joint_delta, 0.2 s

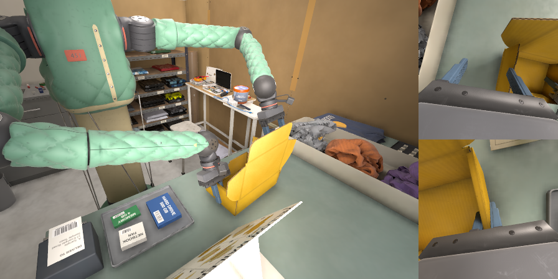R joints 75 4 -106 89 50 -72 91, 711 234 20, 40 4 -92, 10 -99 0, 9. L joints 72 82 -91 115 59 -55 49, 680 534 162, 45 5 -89, 10 -99 0, 88. Torso joints 761. Base. Camera 1095 -70 560, -71 47 -51, 55 83 0

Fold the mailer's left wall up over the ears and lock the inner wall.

R499498498499493501504499 L497494504510493491515501 B500500500
